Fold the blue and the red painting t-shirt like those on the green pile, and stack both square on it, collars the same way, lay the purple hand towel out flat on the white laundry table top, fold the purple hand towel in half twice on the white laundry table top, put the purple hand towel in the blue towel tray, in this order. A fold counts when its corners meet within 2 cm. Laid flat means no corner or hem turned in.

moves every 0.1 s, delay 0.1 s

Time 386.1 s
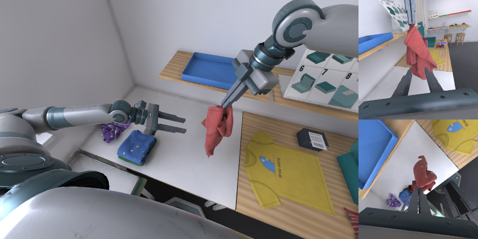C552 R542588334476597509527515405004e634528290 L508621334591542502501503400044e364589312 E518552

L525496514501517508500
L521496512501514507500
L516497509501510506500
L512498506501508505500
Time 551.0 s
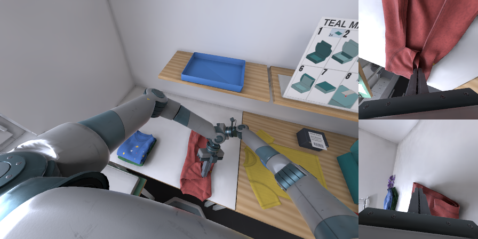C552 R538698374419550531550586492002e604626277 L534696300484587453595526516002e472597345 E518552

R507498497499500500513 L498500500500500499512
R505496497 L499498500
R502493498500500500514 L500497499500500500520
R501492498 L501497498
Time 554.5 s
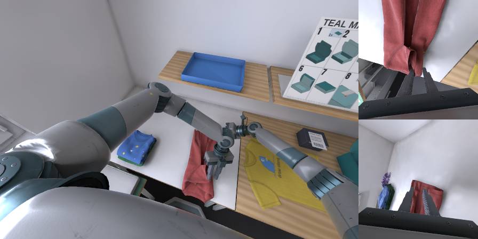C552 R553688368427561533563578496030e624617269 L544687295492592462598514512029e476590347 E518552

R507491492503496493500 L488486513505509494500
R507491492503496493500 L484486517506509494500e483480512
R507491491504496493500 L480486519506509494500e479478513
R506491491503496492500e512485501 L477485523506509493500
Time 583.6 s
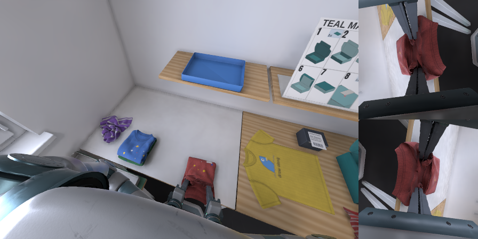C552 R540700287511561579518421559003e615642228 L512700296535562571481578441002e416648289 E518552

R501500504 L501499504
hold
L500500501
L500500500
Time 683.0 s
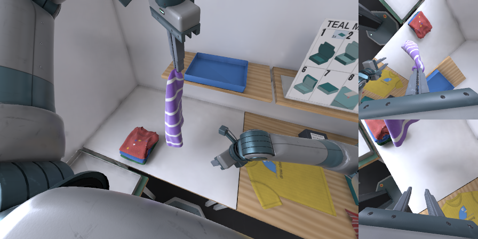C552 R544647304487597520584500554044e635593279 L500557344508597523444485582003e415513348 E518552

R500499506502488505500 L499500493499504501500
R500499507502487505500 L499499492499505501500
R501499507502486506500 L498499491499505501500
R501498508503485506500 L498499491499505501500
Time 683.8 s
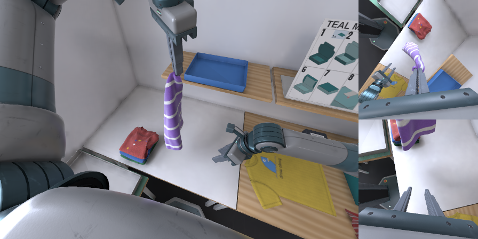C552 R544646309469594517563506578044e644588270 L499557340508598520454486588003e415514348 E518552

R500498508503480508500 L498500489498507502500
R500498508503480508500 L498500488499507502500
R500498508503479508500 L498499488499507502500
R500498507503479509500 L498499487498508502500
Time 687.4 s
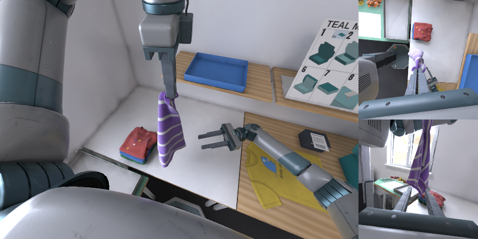C552 R524641324402504481481500598044e627620262 L495558315501600503512497599003e422514350 E518552

R499499499
hold
hold
R499499499500500500496
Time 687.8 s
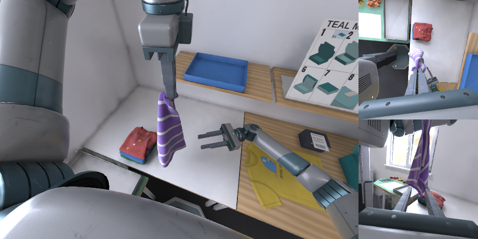C552 R524641324402503481481500598044e627620262 L495558315501600503512497599003e422514350 E518552

R496499498500499500500
R492498497500498500500
R486498495500497500500
R481497494500496500500
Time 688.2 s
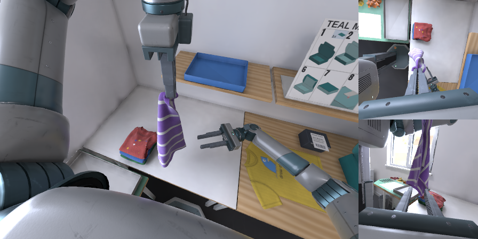C552 R523641324402503480480500598040e626620262 L495558315501600503512497599003e422514350 E518552

R476497492500495500500
R471496490501494500497e486501516
R468497489501494500500
R468498489500495500496
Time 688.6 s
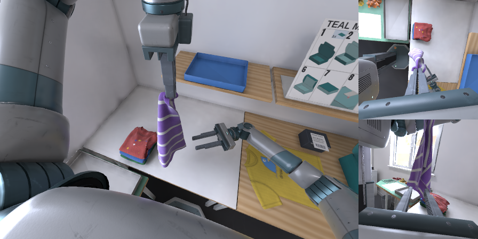C552 R516641322403503475475500597039e622621266 L495558315501600503512497599003e422514350 E518552

R471499490
R475499491500498500500
R480499492
R486499494500499500500
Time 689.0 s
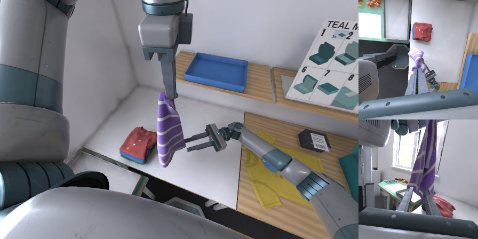C552 R506640318405503470470500596035e618623269 L495559315501600503512497599003e422514350 E518552

R492499496500499499500
hold
hold
hold
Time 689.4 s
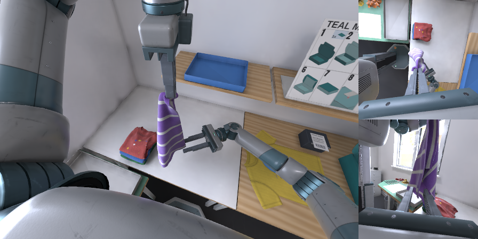C552 R502640317405504469469500595035e616624270 L495559315501600503512497599003e422514350 E518552

R500499499500500500489
hold
hold
hold
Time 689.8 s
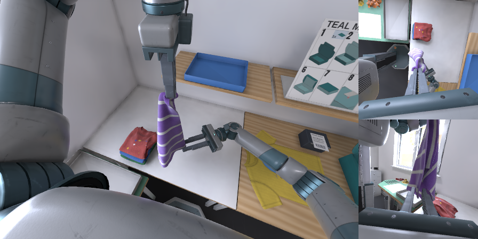C552 R502640317405504469469500595024e616624270 L495559315501600503512497599003e422514350 E518552

R500500499501500500490
hold
R500499498500500500494
R499499498
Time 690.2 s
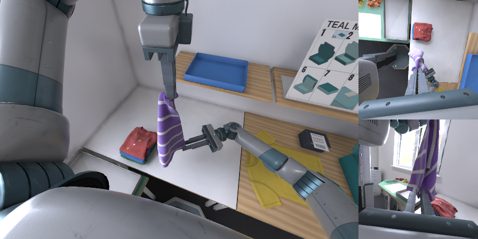C552 R502640317405504469469500595014e616624270 L495559315501600503512497599003e422514350 E518552

R499499498500500500495
hold
R500499499
hold
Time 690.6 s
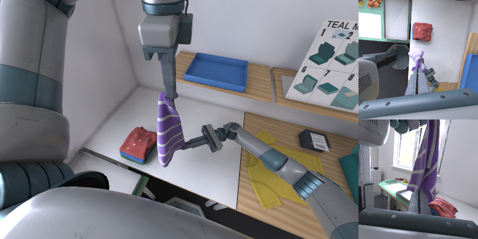C552 R502640317405504469469500595003e616624270 L495559315501600503512497599003e422514350 E518552

hold
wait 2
R502499498 L499499499500498500500
R504499498500501498500 L498499500500496500500
R505499498501501497500 L497499500500494500500
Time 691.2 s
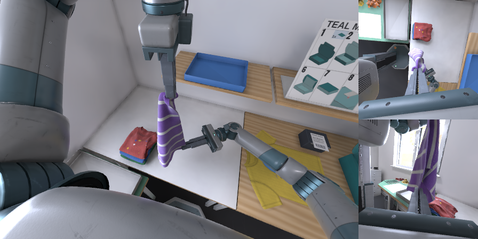C552 R502640317405504469469500595003e616624270 L494559315501600503512497599003e422514350 E518552

R506499498501502497500 L497500500500494500500e494499498
R506499498501501497500e510492500 L497500500500493500500
R507499497501502497500 L497500501500493500500
R507498498501502496500 L497500501500492500500
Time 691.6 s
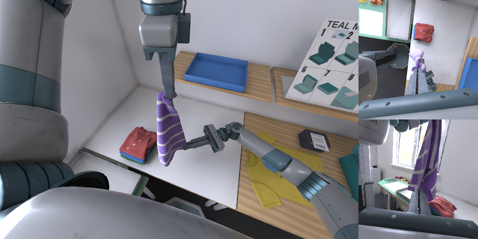C552 R504640317405507471471500596003e619622269 L494559316501600503505497600003e420513350 E518552

R507499497501502496500 L497500501500492500500
R508499497501502496500 L496501501500491499500
R508499497501502496500 L496501501500491499500
R509498497501502495500 L495501501500490499500
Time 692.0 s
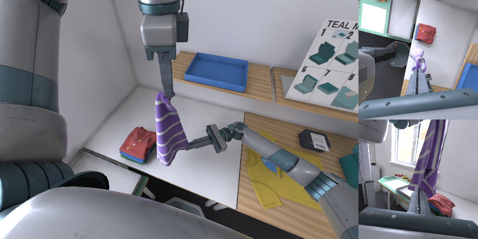C552 R507640316404512473473500596003e623619268 L493559317501600503495497600003e418513349 E518552

R510498497501502494500 L495501502500489500500
R511498497501502494500 L495501502500488500500
R511498497501503494500 L495502502500487500500
R512498496501503494500 L495503502500486500500
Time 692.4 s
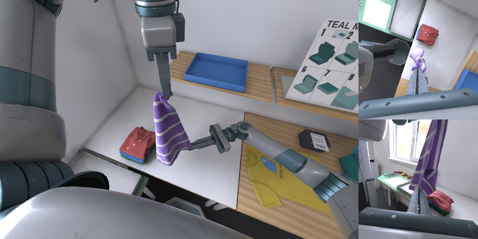C552 R510640316405518476475501597003e627616267 L491560318501600503483497599003e415513348 E518552

R513498496501503494500 L495503502500486500500e490499497
R514498496502503493500 L495504503500485499500
R514498496502504492500 L494504503501484499500
R515498496502504491500 L494505503500483499500
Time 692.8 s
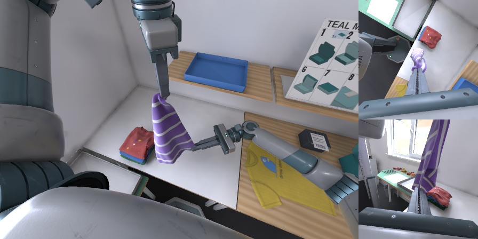C552 R514639315405525479479501598003e632612264 L489561319501600503467498595003e412512347 E518552

R516497495501504491500e519479494 L494505503500482500500
R517497495502504491500e519477494 L494506504500481500500
R518498495502504491500 L495507504500480500500
R518497495502505490500 L495507503500479499500
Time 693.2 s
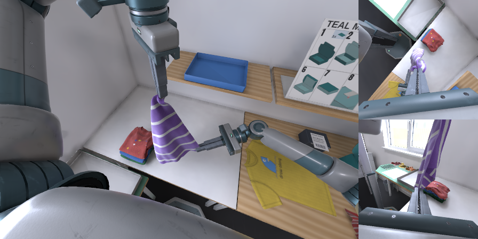C552 R520639314408535484484501599003e639605262 L488563320501600503449498586003e409513346 E518552

R519497495502505490500 L495508503500479499500
R519496494501505489500 L495508503500478499500
R520496493501505489500 L495509504499477500500e491502497
R521496493500505488500 L496511504498477500500e492503498
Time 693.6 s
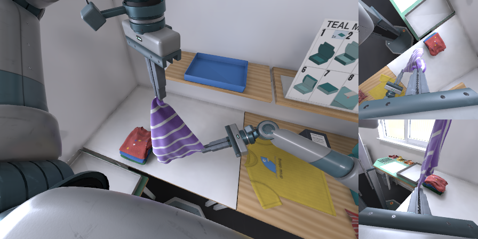C552 R526638312412546490489500599003e645598259 L486566322501600503430498571003e406513345 E518552

R522496492500505488500 L496513504498477500500e491504498
R522496493500505488500 L496515504498476499500
R523496492500505488500 L496516504498475499500
R523495492500505488500 L496517504498475499500
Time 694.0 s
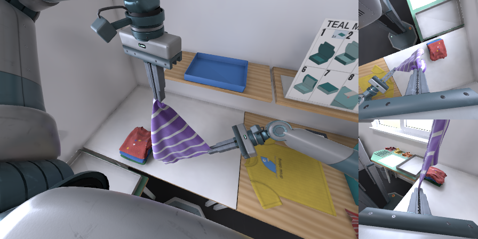C552 R533637310418558496495501600003e650589256 L485571324501600501413500549003e403514344 E518552

R523495492500505488500e512474493 L496519503498475500500
R522495492499505488500 L496520503498475500500
R522495492500505487500 L497521503498475500500
R522495492500506487500 L498521503497475499500
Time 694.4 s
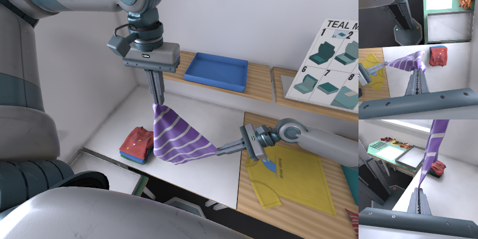C552 R541635308427568500501501600003e655581253 L484577325501600499402501522003e400517344 E518552

R521494493500506487500 L498522503498475499500e493510500
R519494493499505488500 L498522502498475499500e493510500
R517494494499505488500 L498522501498476500500e495509501
R516495494498505488500 L499522500497476500500e497511502
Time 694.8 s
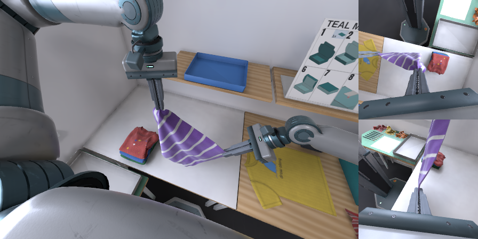C552 R548634306438578505508501600003e657574251 L483585327503600497400502493003e398520344 E518552

R514494494497504489500 L499522500497477501500e499511503
R513494494496504489500 L499522500497478501500e500509502
R512494494495504490500 L499521500498478502500e502511504
R512494494495504490500 L499521499498479502500e502511504
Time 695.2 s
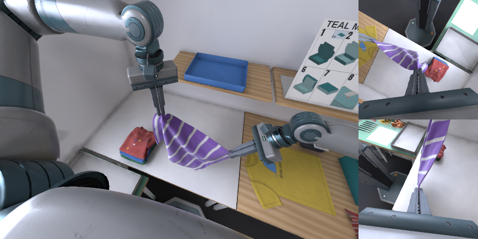C552 R554632304449586505513502599003e658570253 L483593327503600494406501467003e397524345 E518552

R511494494495504491500 L499522499498479502500e502511504
R511494494495503491500 L500521499497480502500
R510494494495503491500 L500521499497481502500
R509494495496503491500 L500520499498482502500
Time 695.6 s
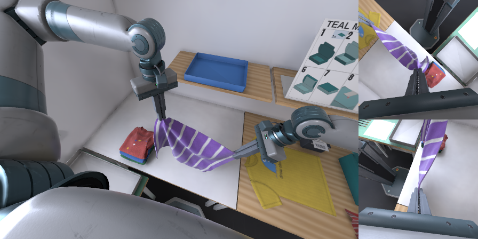C552 R558631303458591502518506598003e657566256 L483600327502600492417497445003e398527346 E518552

R508495495496503492500 L499520499498483502500
R508495495496503492500 L499519499498484501500
R507495495496503493500 L499518498498485501500
R506495496496502493500 L500517499498486501500
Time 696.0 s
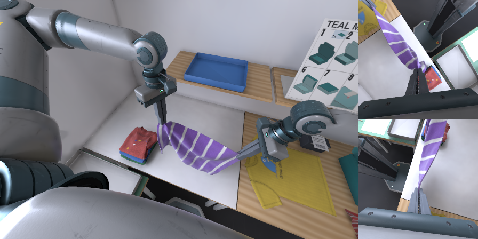C552 R561629301467595499522509597003e656563259 L483607327502599489429494429003e398531347 E518552

R505495496496502494500 L499516499499486501500
R505496497496502494500 L500516499499487501500
R504495497497502495500 L500514499499488501500
R504496497497502495500 L500514498498489501500
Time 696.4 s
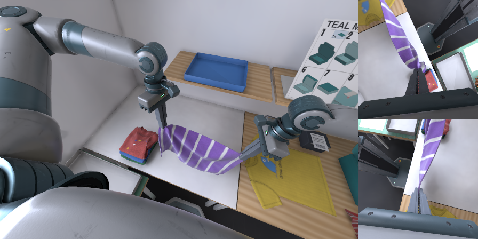C552 R563628300474597496525511596003e655561263 L483613327503599488442492419003e398535348 E518552

R504496497498502495500 L499513498498490501500
R504496497498502496500 L499512499499490501500e501505501
R503496497498502496500 L499511499499491501500
R502496497498502496500 L500510499499492501500
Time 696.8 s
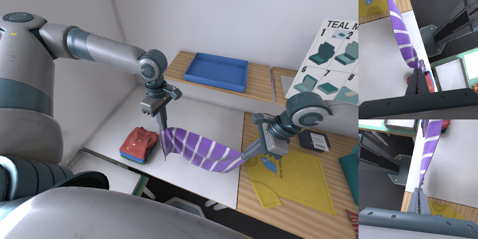C552 R564627300480598493528512595003e654559265 L483618327503599486452489413003e398538348 E518552

R502497497498501496500 L500510498499492501500
R502497497498501497500 L500509499499493501500
R502497498498501497500 L500509499499493500500
R502497498498502497500 L500508499499493500500
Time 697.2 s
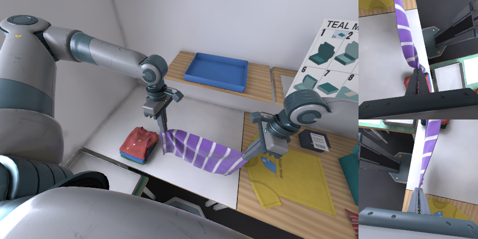C552 R565626299484598492530513594003e652558268 L483622327503599485460487409003e398539348 E518552

R501497498498501497500 L500508498500493500500
R500498498499501498500
hold
hold
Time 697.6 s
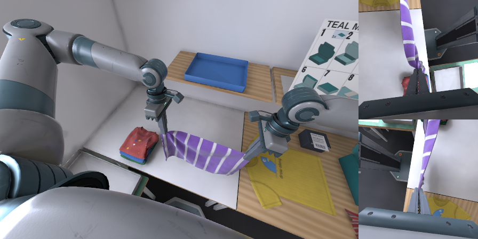C552 R566625299487599490532514594003e651556270 L483625327504599485467487406003e398541348 E518552

hold
hold
hold
hold
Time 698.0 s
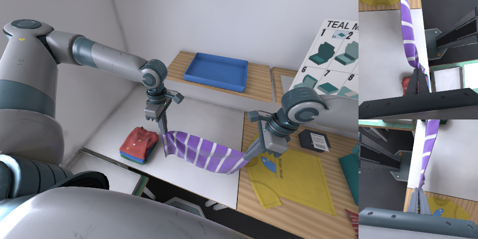C552 R566625299487599490532514594003e651556270 L483625327504599485468487406003e398541348 E518552

hold
hold
hold
hold
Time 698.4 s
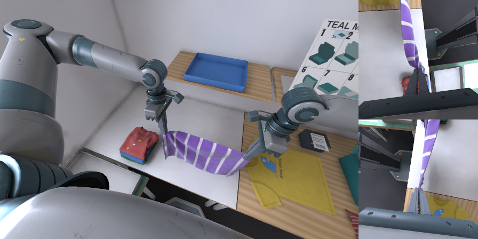C552 R566625299487599490532514594003e651556270 L483625327504599485468487406003e398541348 E518552

hold
hold
hold
hold
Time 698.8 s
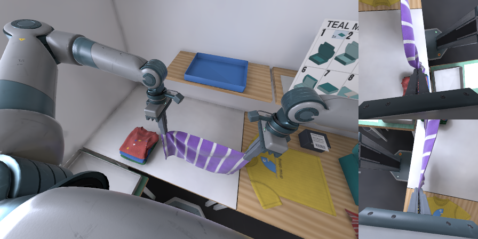C552 R566625299487599490532514594003e651556270 L483625327504599485468487406003e398541348 E518552

hold
hold
hold
hold
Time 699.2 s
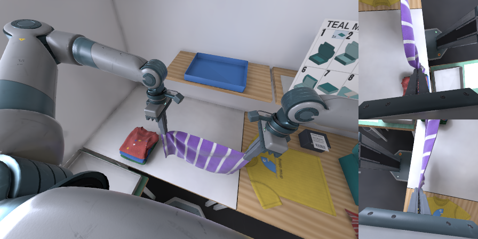C552 R566625299487599490532514594003e651556270 L483625327504599485468487406003e398541348 E518552

hold
hold
hold
hold
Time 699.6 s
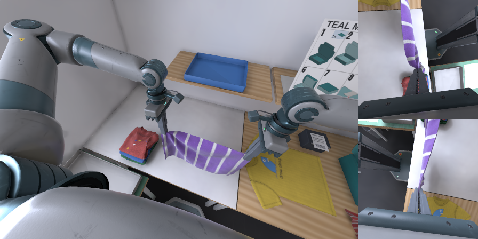C552 R566625299487599490532514594003e651556270 L483625327504599485468487406003e398541348 E518552

hold
R500499497499500500500 L499499497499500501500
R499499495498500500500 L498499496498500501500
R499499493497500501500 L498499494497500502500
R498499493497500501500 L498499494497500501500
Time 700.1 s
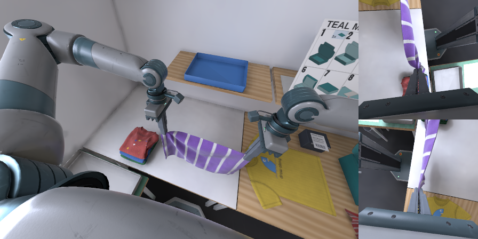C552 R566625298487598489532515594003e651556270 L483625327503599484468486407003e398541349 E518552

R499499492496500501500 L498499493497500501500
R498499492496500501500 L498499493496499501500
R498499491496500501500 L497500492496499502500
R498500492496500501500 L497500493496500502500
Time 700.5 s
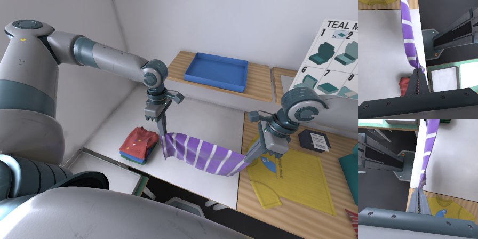C552 R565625296486598485531519593003e651557270 L482625325502598480468482407003e398542349 E518552

R498500491496500501500 L497500492496500502500
R498500490496501501500 L498499491496500502500
R498499489496501501500 L497499490496500502500
R498499489495500501500 L497499489496500502500
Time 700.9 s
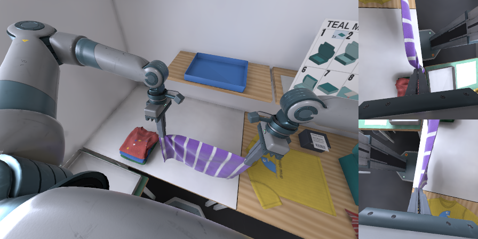C552 R565625293484597481531523592003e651557269 L481625323500597476468477408003e399542349 E518552

R498500488495500502500 L497500489495500502500
R497500487494500502500 L496500489495500502500
R497500486494500502500 L496500488494500502500
R497500485494500501500 L496500487494500502500
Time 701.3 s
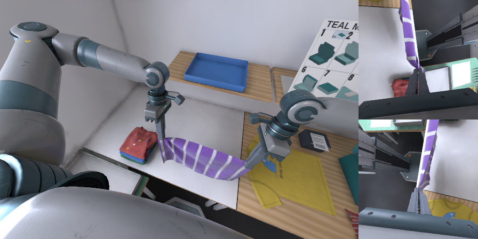C552 R564625290483595475531529591003e652558269 L481625319498596471469471409003e400543349 E518552

R497500485493500501500 L495501485494500503500e504503502
R496500483493500502500 L495501485494500503500e503502502
R496500482492500502500 L495501484493500503500e504502502
R496500481492500502500 L495500483493500503500
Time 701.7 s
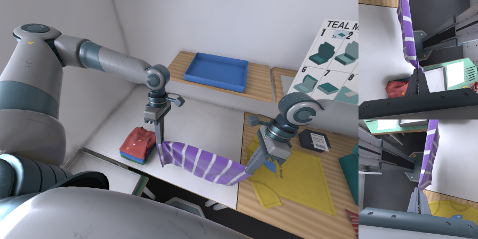C552 R563625285481593468531536588003e652560269 L479625315495593464470465412003e400544350 E518552

R496501480492500502500 L495500481492500503500
R496501478492500503500e500505497 L494501480492500503500
R495502475491500503500e502505496 L493502478491500503500
R495503473491500503500 L493503476491500503500
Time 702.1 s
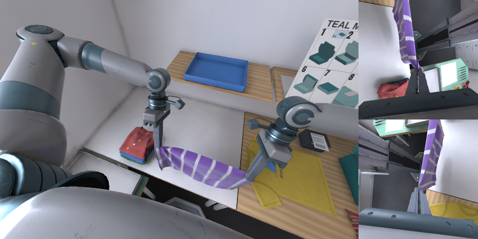C552 R562626279479589460530545584003e652561268 L478625309492590456471456415003e401545350 E518552

R494505470490500503500 L493504473491500504500
R494506469490500503500 L493505471491500504500
R494508469490500504500 L492506469490500504500
R495510471490500504500 L492508469490500504500
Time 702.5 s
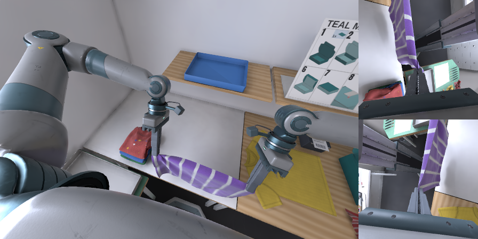C552 R560627270475584451528554579003e653564266 L476627301489584448473447420003e402549351 E518552

R494513474491500503500 L492510472490500503500
R494517479 L493513476492500503500
R495523483496499501500 L494518481494500502500e504516501
R495529486 L494524484
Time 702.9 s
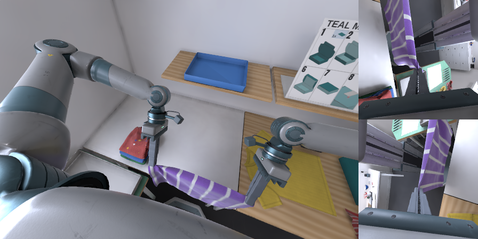C552 R558632261472577443526563573003e653570264 L473630292486578439475437426003e403555351 E518552

R497534489500500500500 L495531487
R498536492 L496534490
R500536498503500499500 L497536494502500499500
R502537503505500498500 L499536499504500499500
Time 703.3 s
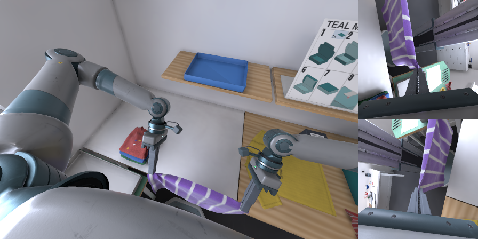C552 R557643258472576442525564572003e652577262 L472640287485575436476435428003e404562351 E518552

R503537509506500497500 L501536505506500498500
R504537512507500497500e496510502 L503536510506500498500
R506534515507500497500e496509502 L504535513507500498500
R507532517507500498500e496507502 L505534515507500498500
